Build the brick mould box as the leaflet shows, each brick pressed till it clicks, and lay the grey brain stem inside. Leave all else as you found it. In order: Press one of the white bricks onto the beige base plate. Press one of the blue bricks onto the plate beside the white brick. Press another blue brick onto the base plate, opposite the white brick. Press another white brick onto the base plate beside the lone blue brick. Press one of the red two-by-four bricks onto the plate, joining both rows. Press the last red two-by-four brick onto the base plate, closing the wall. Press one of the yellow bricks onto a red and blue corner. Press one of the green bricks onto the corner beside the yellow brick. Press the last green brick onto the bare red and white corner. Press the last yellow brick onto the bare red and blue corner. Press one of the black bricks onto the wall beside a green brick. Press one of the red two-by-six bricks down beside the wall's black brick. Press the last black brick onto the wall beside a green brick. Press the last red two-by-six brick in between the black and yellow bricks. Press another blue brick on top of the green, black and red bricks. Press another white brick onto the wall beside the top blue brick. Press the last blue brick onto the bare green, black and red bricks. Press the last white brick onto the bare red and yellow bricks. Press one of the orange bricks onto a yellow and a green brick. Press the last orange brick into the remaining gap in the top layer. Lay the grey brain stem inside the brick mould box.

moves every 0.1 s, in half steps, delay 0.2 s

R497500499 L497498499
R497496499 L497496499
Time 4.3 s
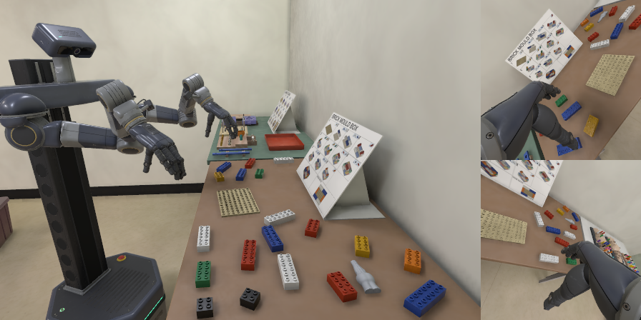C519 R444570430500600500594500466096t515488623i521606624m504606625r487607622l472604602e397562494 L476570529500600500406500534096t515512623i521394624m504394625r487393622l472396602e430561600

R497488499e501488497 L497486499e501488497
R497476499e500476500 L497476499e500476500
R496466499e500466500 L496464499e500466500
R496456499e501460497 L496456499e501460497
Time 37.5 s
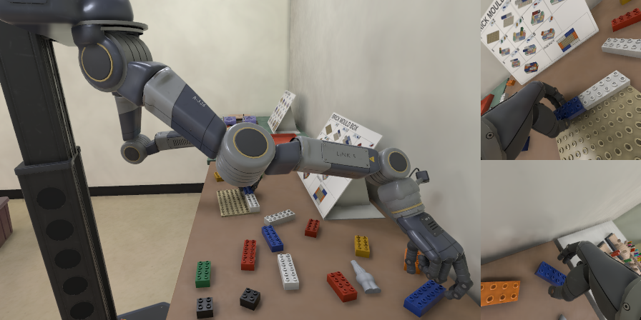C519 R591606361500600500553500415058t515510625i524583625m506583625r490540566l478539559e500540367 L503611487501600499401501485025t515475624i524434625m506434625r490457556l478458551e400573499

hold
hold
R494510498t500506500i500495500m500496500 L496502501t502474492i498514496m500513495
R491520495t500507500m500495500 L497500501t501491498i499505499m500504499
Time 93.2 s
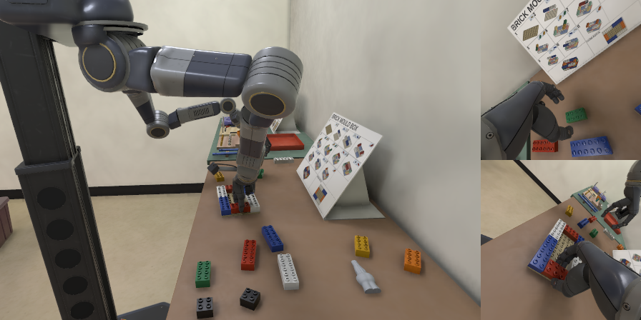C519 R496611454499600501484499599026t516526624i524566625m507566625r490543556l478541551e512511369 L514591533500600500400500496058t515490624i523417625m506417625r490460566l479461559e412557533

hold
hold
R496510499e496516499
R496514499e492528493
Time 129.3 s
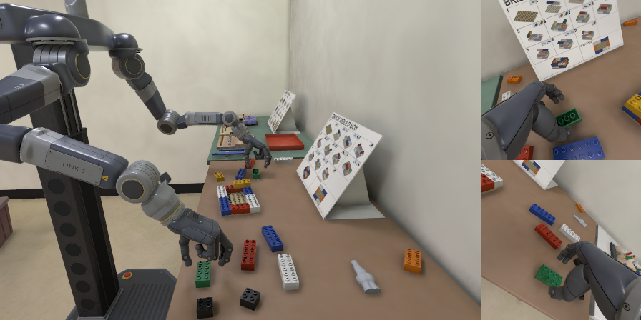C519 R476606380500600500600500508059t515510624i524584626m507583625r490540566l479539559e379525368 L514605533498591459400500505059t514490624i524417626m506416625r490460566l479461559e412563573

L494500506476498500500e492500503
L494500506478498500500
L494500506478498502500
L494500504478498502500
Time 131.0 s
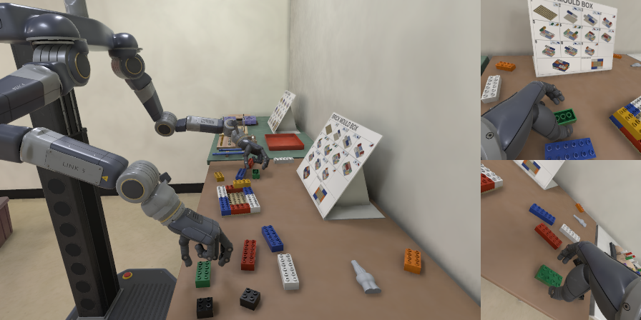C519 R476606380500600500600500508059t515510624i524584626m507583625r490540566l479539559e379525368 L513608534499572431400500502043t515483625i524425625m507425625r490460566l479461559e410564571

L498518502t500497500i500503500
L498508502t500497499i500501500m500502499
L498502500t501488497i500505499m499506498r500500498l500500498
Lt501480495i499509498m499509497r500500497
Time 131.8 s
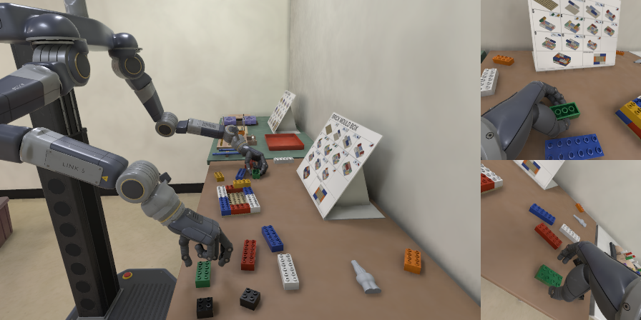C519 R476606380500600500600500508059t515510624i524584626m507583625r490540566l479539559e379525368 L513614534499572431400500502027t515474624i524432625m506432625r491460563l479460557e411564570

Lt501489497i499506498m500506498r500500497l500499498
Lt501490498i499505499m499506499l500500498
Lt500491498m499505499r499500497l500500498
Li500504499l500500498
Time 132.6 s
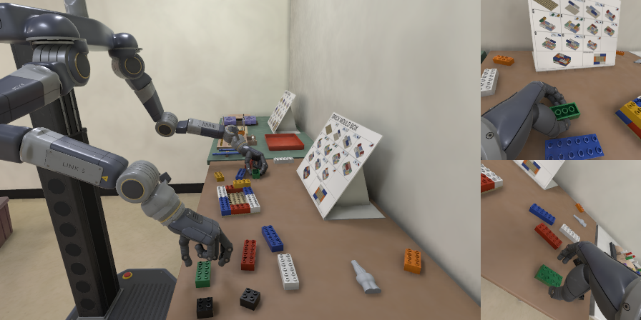C519 R476606380500600500600500508059t515510624i524584626m507583625r490540566l479539559e379525368 L513614534499572431400500502028t515475624i524433625m507433625r491459557l479459552e411564570

L498476500t501494499i499502500
L498464500t501496499m500503499r499499500l500500501
L498458500r500499501
L498456500502500500500t500496499m500502499r500500502l501501502e497496516
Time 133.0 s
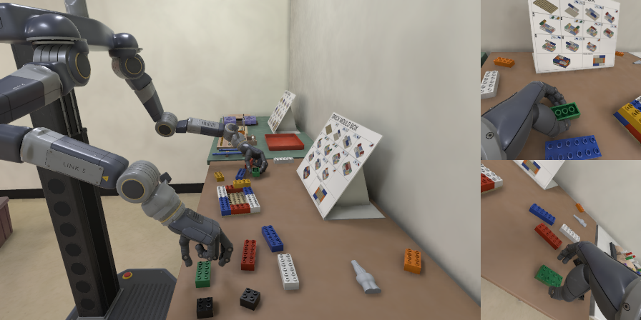C519 R476606380500600500600500508059t515510624i524584626m507583625r490540566l479539559e379525368 L513609534499572431400500502028t515476624i523432625m507433625r490458556l478458551e410565571

L500462498512500501500r500500502l501501502
L504470496522500500500t500494499
L508480493532500498500m500503499
L507490491536500500500t500493499i500503499
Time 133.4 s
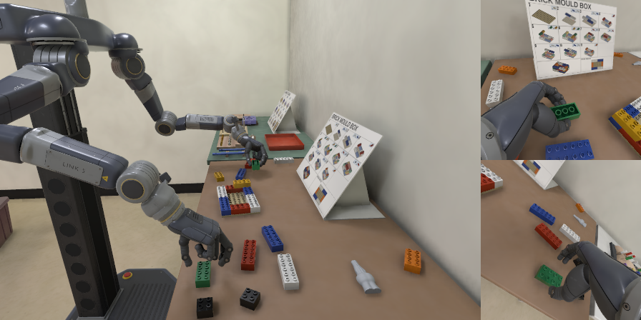C519 R476606380500600500600500508059t515510624i524584626m507583625r490540566l479539559e379525368 L513601534499580440400500502028t515476624i523432625m507433625r490458559l479459554e410563574

L507494491538500499500r500500499l500500499
L507496491538500499500
L507498489538500499500
L507498491540500499500
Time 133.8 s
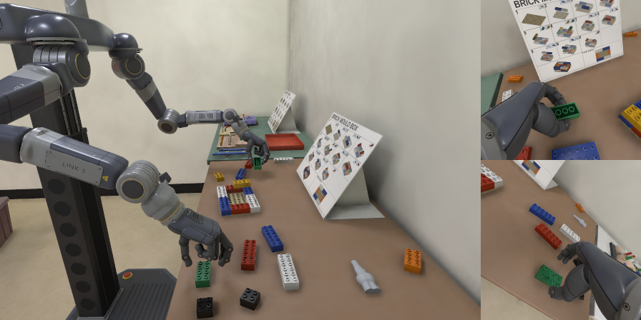C519 R476606380500600500600500508059t515510624i524584626m507583625r490540566l479539559e379525368 L516601532499594465400499502028t515476624i523433625m507433625r490458558l478459553e414561575

L507498491540500497500
L507498491538500497500
L505498492538500499500t500494499
L507498491540500499500e545476489
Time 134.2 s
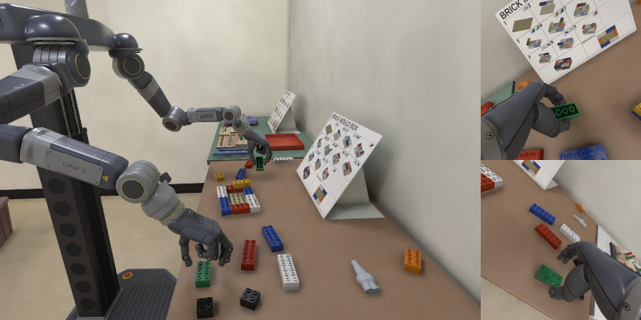C519 R476606380500600500600500508059t515510624i524584626m507583625r490540566l479539559e379525368 L517601531500600490400500502028t515476624i523433625m507433625r490458558l478459553e421559573

L507500491540500499500
L507500491538500499500t501494499
L505500492538500499500
L507500491538500499500
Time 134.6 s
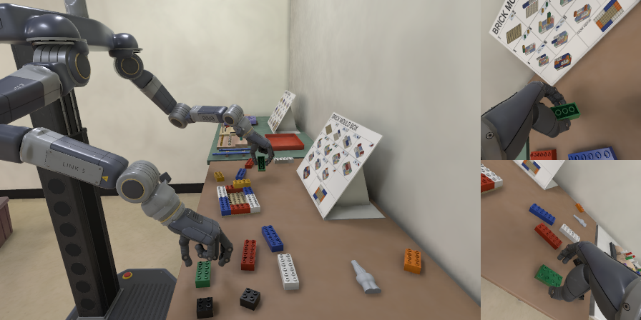C519 R476606380500600500600500508059t515510624i524584626m507583625r490540566l479539559e379525368 L519601530500597523400500501028t515476624i523433625m507433625r490458558l478459553e430554570

L507500491538500499500
L507500491538500499500
L507502491538500499500
L507502491538502499500
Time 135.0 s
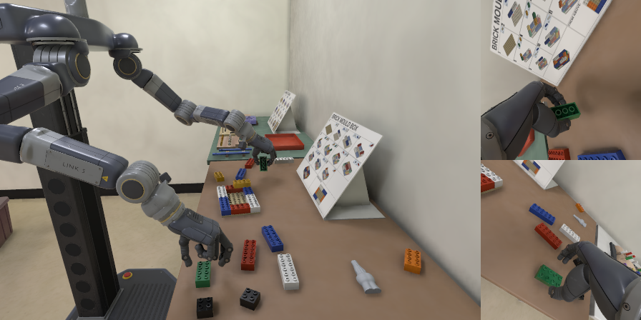C519 R476606380500600500600500508059t515510624i524584626m507583625r490540566l479539559e379525368 L521601529500588547400500501028t516476624i523433625m507433625r490458558l478459553e439550561

L505506492538500497500
L506512494534500498500
L502516498520500499500
L498518500
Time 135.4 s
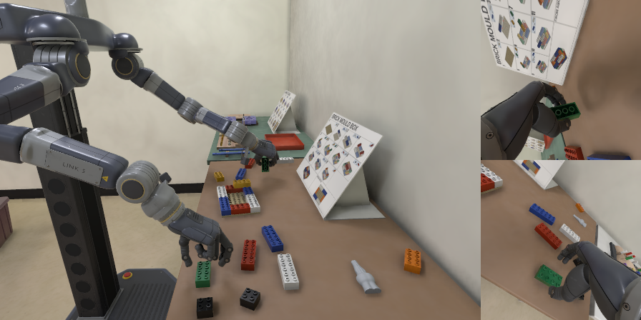C519 R476606380500600500600500508059t515510624i524584626m507583625r490540566l479539559e379525368 L523603528501570571400500501028t516476624i523433625m507433625r490458558l478459553e445546550

L498520502
L498520504
L498518502
L498516500
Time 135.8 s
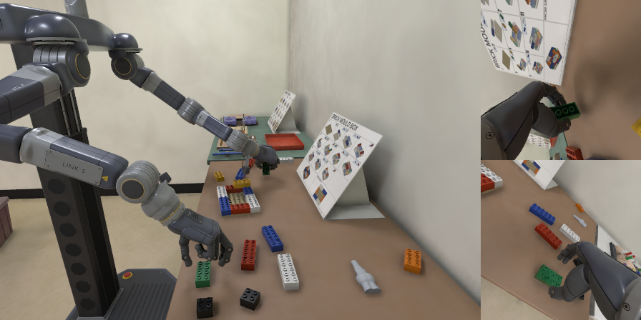C519 R476606380500600500600500508059t515510624i524584626m507583625r490540566l479539559e379525368 L523606528501569572400500501028t516476624i523433625m507433625r490458558l478459553e444547547

L498510500
L498506502
hold
L496500502
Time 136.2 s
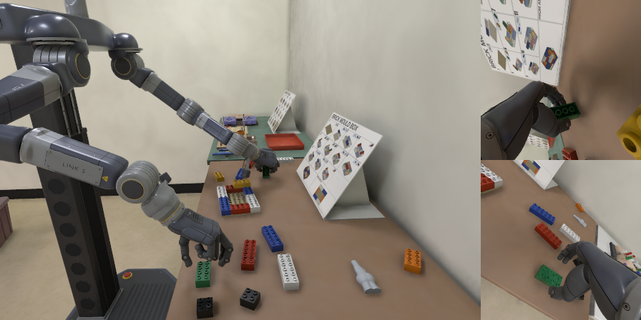C519 R476606380500600500600500508059t515510624i524584626m507583625r490540566l479539559e379525368 L523609528501569572400500501028t515476624i523433625m507433625r490458558l478459553e444547546

hold
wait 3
Lt500497500i500501500m500502500
L498498502t501500500i500501500m500501500
Lt500502500i500498500m500498500
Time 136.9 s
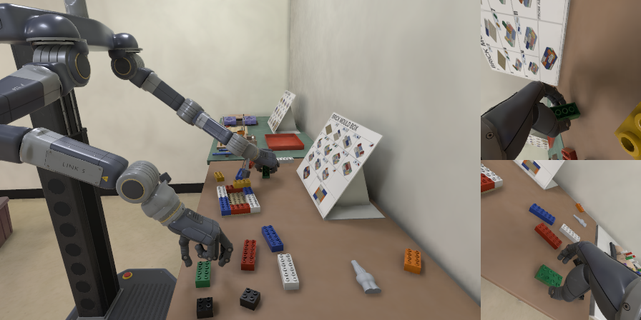C519 R476606380500600500600500508059t515510624i524584626m507583625r490540566l479539559e379525368 L523609528501570572400500501028t515476624i523433625m507433625r490458558l478459553e444547546

Lt500503500i500497500m500497500
Lt500504500i500496500m500496500
Lt500507500i500492500m500491500r500500502l500500502
Lt500511500i500488500m500487500r500502503l501502503
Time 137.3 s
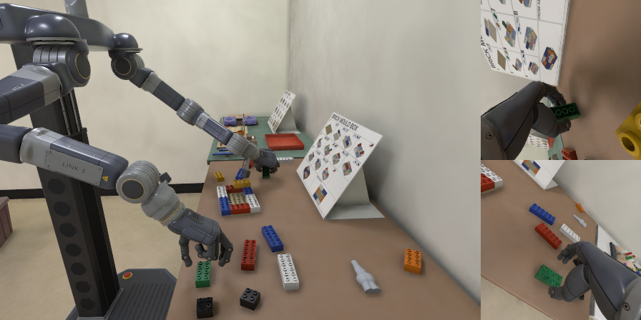C519 R476606380500600500600500508059t515510624i524584626m507583625r490540566l479539559e379525368 L523609528501570572400500501033t515478625i524430625m507430625r490458558l478459553e444547546

Li500489500r500503504l501502503
Lr500502503l501501503
Lr500500502
Lm499499500r500500502l500500502
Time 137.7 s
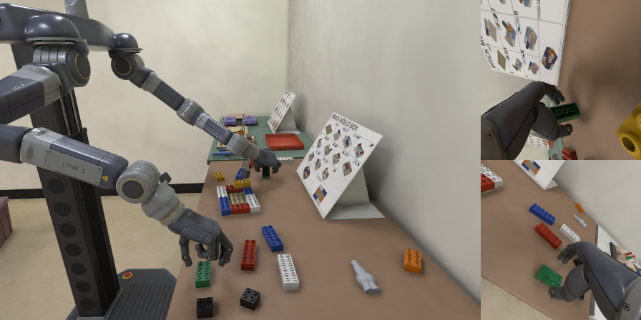C519 R476606380500600500600500508059t515510624i524584626m507583625r490540566l479539559e379525368 L523609528501570572400500501055t515489625i524418625m507418625r490461562l479461556e444547546

Lr500500502l500500502
Lr500500502
Ll500500502
Lr500499501
Lr500499501
L498496498e508492497
L498490494
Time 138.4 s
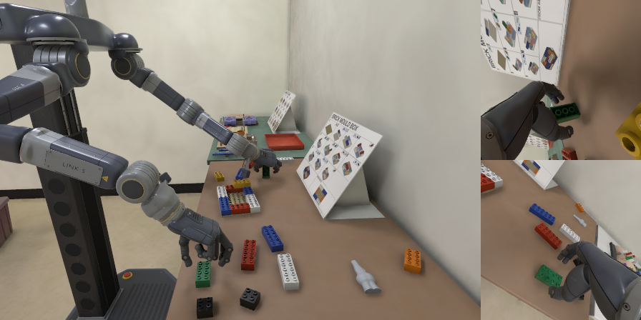C519 R476606380500600500600500508059t515510624i524584626m507583625r490540566l479539559e379525368 L523609528501570572400500501058t515490625i524417625m506416625r490460566l478461560e444547546

L499482486
L496474474
L496462470
L498454476
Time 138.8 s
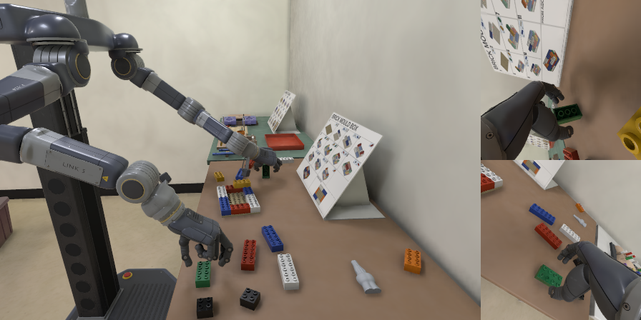C519 R476606380500600500600500508059t515510624i524584626m507583625r490540566l479539559e379525368 L523605523501570572400500502058t515490625i524417625m506416625r490460566l478461560e446545544

L499456486
L498466496
L498478502
L498490502
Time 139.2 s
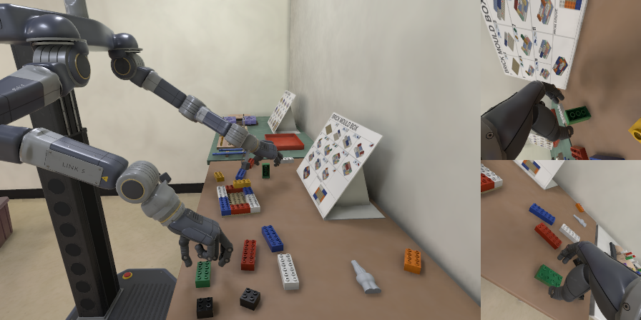C519 R476606380500600500600500508059t515510624i524584626m507583625r490540566l479539559e379525368 L523597520501570572400500501058t515490625i524417625m506416625r490460566l478461560e447543544

hold
hold
L498498504496500500500
L498498506488500501500
L497498510478500502500
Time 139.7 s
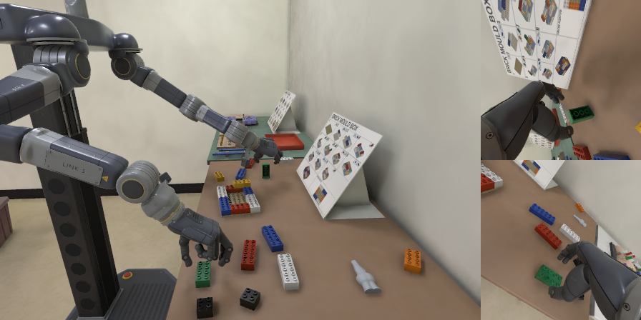C519 R476606380500600500600500508059t515510624i524584626m507583625r490540566l479539559e379525368 L523596520501570571400500501058t515490625i524417625m506416625r490460566l478461560e447543545

L497498512470500500500
L497496514464500500500
L499496514462500501500
L499496514462500501500e477512546
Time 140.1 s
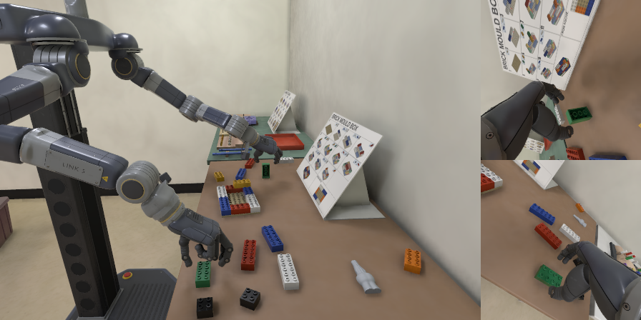C519 R476606380500600500600500508059t515510624i524584626m507583625r490540566l479539559e379525368 L523596522501582558400500501058t515490625i524417625m506416625r490460566l478461560e444546554

L497496514462500501500e475514544
L499496514460500501500e471516540
L499498514460500501500
L499498516462500499500
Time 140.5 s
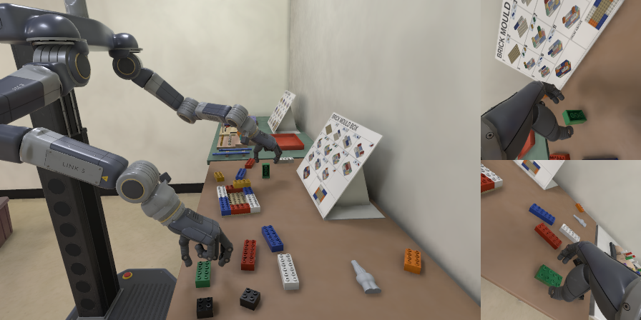C519 R476606380500600500600500508059t515510624i524584626m507583625r490540566l479539559e379525368 L523596523500595532400500502058t515490625i524417625m506416625r490460566l478461560e438550563

L497500516462500501500
L497498516460500501500
L499498514460500501500
L497502514462500501500
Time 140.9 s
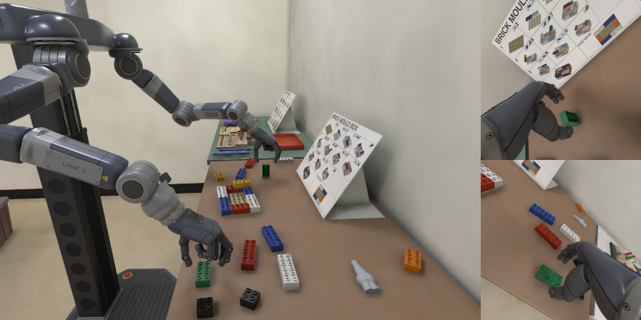C519 R476606380500600500600500508059t515510624i524584626m507583625r490540566l479539559e379525368 L523596525500600503400500502058t515490625i524417625m506416625r490460566l478461560e431554569

L497502516462500501500
L497502516462500501500
L499500514462500501500
L499502514460500501500e483506509
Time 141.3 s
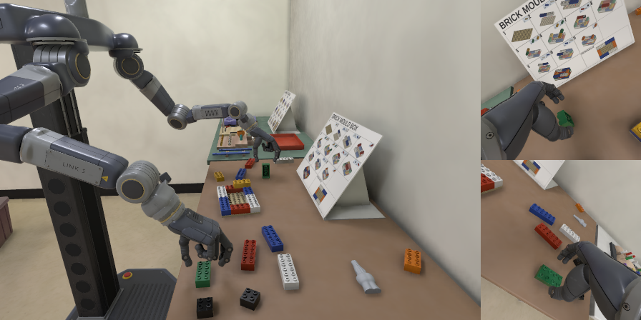C519 R476606380500600500600500508059t515510624i524584626m507583625r490540566l479539559e379525368 L523596527499595470400500502058t515490625i524417625m506416625r490460566l478461560e424557571

L499502514460500501500
L497502514462500501500
L497502512462500501500
L499502512462500501500
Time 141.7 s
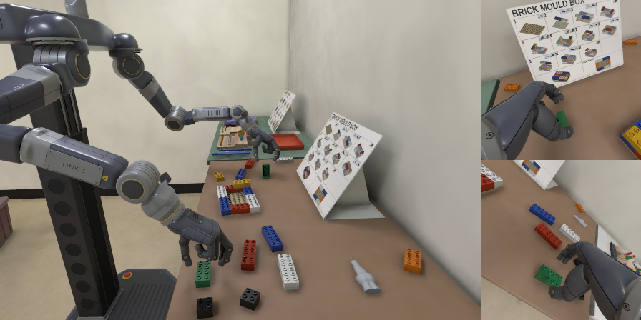C519 R476606380500600500600500508059t515510624i524584626m507583625r490540566l479539559e379525368 L523596529499583444400500502058t515490625i524417625m506416625r490460566l478461560e421559572

L499502510466500500500
L498502506476500500500
L498500504484500499500
hold
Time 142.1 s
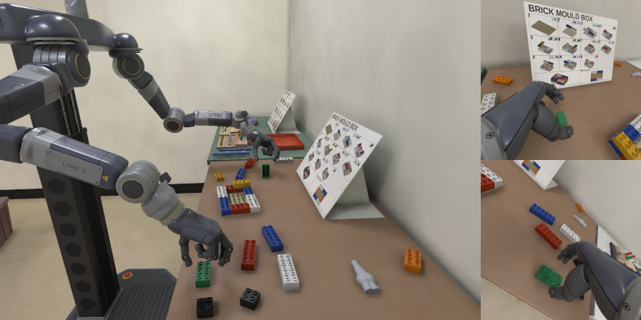C519 R476606380500600500600500508059t515510624i524584626m507583625r490540566l479539559e379525368 L523596530499567426400500502058t515490625i524417625m506416625r490460566l478461560e420560571

hold
hold
L496512502t500496500i500505500m500504500
L496524504500502500500t500488500i500512500m500512500
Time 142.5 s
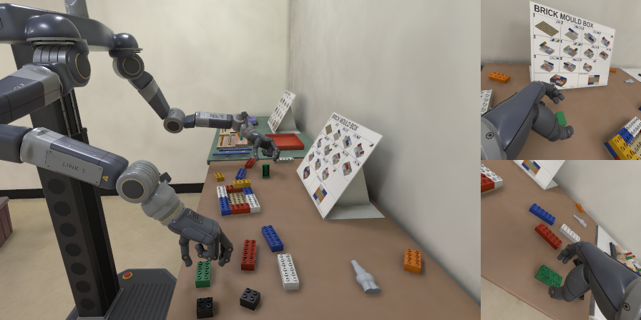C519 R476606380500600500600500508059t515510624i524584626m507583625r490540566l479539559e379525368 L523596530499564423400500502058t515490625i524417625m506416625r490460566l478461560e420560570

L498534504i500512500
L500536502t500489500i500512500m500512500
L498530500t500491500i500504500m500505500
L498518502t500497500i500504500m500505500
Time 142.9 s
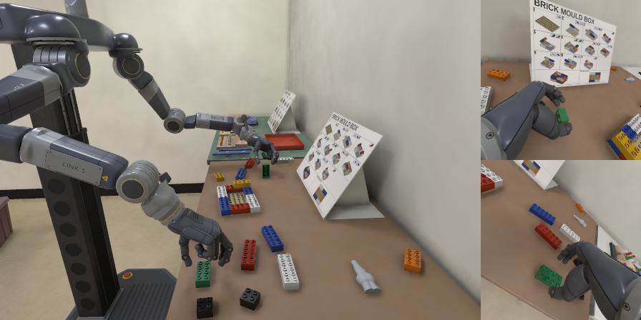C519 R476606380500600500600500508059t515510624i524584626m507583625r490540566l479539559e379525368 L523602531498564423400500503037t515480625i524428625m506427625r490460566l478461560e422560569

Lt500500499i500501500m500501500
L498502500t500490497i499507499m500506498r500500499l501500498
Lt502478493i499511497m500510496r500500497l501500497
Lt502474492i498512497m500511496
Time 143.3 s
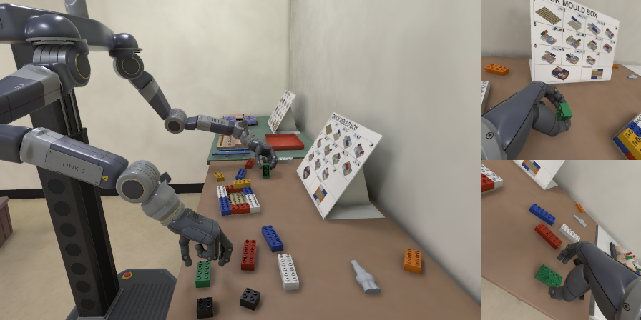C519 R476606380500600500600500508059t515510624i524584626m507583625r490540566l479539559e379525368 L523605531498564423400500503029t515476624i524432625m506432625r490460566l479461560e422560568

Lt502476493i499511497r500500497l501500497
Lm499511496r500500497
Lt501479494m499510497l501500497
Lt501481495i499510497m499509497r500500497
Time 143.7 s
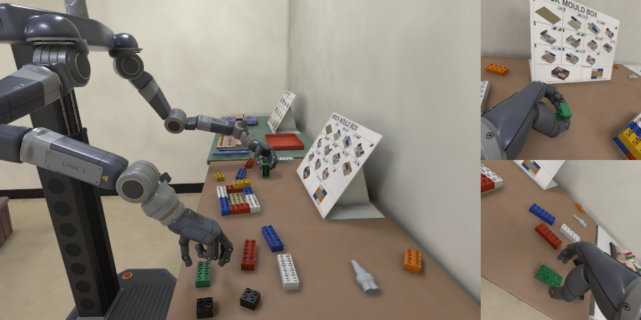C519 R476606380500600500600500508059t515510624i524584626m507583625r490540566l479539559e379525368 L523606531498564423400500503026t515474624i524433625m506433625r490460562l479461556e422560568

Lt501483495i499509497m500508497l500500498
Lt501484496i499508498r500499497l500500498
Lt501485496m500507498l500499498
hold
L498498502r499499498l500499499
L498490502t501486497l500499499
L498480500502502500500
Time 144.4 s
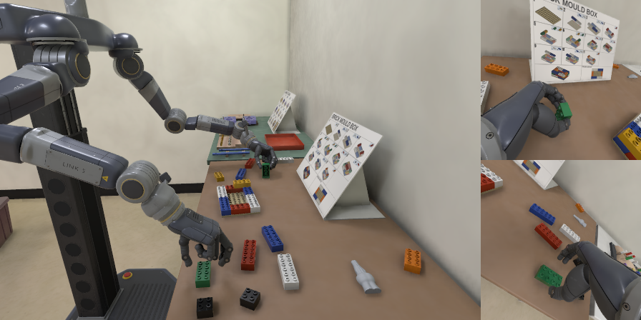C519 R476606380500600500600500508059t515510624i524584626m507583625r490540566l479539559e379525368 L523606531498564423400500503027t515474624i524433625m506433625r490459557l479460552e422560568

L498478498514506499500t501487497i499507498r500498499l500499499
L498480498528508498500m500506498e508486522
L500486496534510498500e511484521
L500490496536512498500
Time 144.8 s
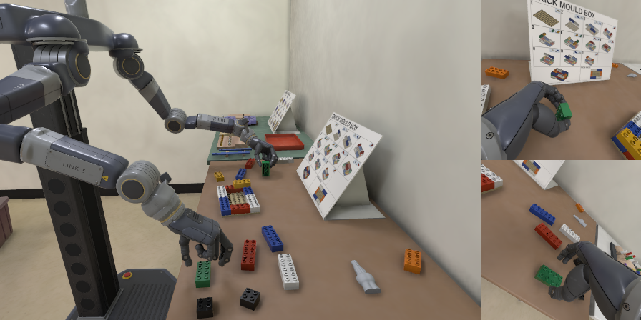C519 R476606380500600500600500508059t515510624i524584626m507583625r490540566l479539559e379525368 L523602531496572431400500506027t515475624i524433625m506433625r490457556l478459551e422559571

L498494494538512495500
L500496496538512495500
L498496494536512494500
L498496494536512494500
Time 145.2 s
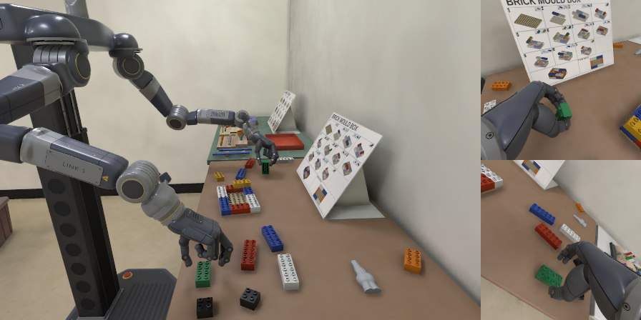C519 R476606380500600500600500508059t515510624i524584626m507583625r490540566l479539559e379525368 L523602531493589454401500515027t515475624i524433625m506433625r490457556l478459551e425556573

L498496494536512494500
L498496494535512492500
L496498494535512490500
L496498494535512490500
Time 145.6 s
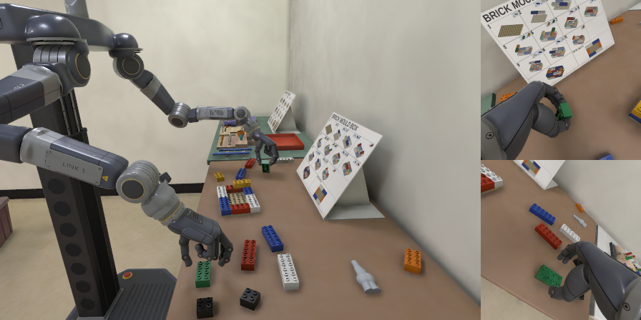C519 R476606380500600500600500508059t515510624i524584626m507583625r490540566l479539559e379525368 L523601530495598481403500524027t515475624i524433625m506433625r490457556l478459551e427554574

L496498494533512490500e514488501
L496500494533512490500
L496500496535512488500
L496500496535512486500
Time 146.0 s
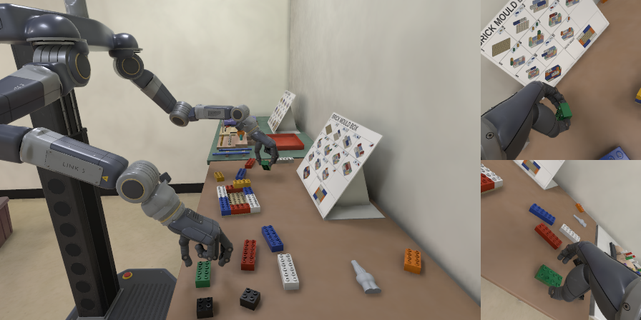C519 R476606380500600500600500508059t515510624i524584626m507583625r490540566l479539559e379525368 L523601530501600504405500532027t515475624i524433625m506433625r490457556l478459551e429553574

L496500494533512486500
L496500494533512486500
L496502494533512486500
L494502496533512484500
